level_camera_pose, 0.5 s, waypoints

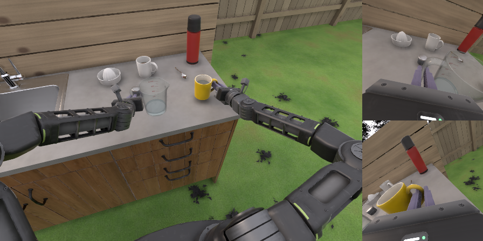R 166 558 724, -33 25 91, 92 28 26, 12. L -215 552 621, -9 46 88, 99 -4 12, 9. Camera 631, 0 75 66, 100 0 0
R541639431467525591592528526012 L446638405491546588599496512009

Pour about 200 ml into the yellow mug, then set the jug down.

R541639431466526591592529526000 L446638405491545589599496513033
